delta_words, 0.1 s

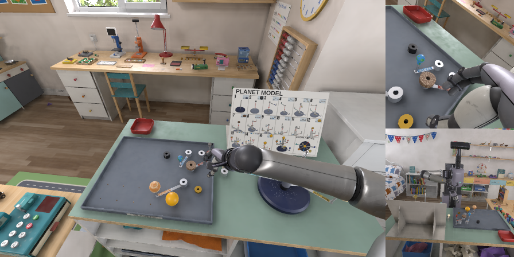R 53 494 359, -37 93 -4, -10 1 100, 40, tips 13 13 104, 20 65 105, 5 66 105, -9 34 55. Base. Head -8 41. Camera 1439, 0 66 76, 100 0 0

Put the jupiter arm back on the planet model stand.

R left 66 down 36 away 1 ccw 6 close 1t500500500i500500500m500500500r500500500 B500500500
